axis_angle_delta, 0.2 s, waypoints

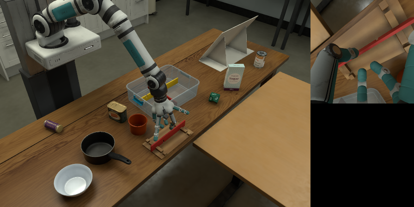R 701 170 91, 24 7 -97, -97 1 -24, 32, tips 0 -24 147, 113 -37 129, 14 20 147, -14 19 147, -113 -37 129. Base. Camera 1314 -550 1011, -53 55 -64, 71 70 1

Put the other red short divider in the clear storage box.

position: 0.7 0.2 -1.3; rotation: -0.29 0.96 0.00 8.4; gripper: 3.2; thumb: 0.0 0.0 0.0; index: 0.0 0.0 0.0; middle: 0.0 0.0 0.0; ring: 0.0 0.0 0.0; little: 0.0 0.0 0.0
base: 0.0 0.0 0.0
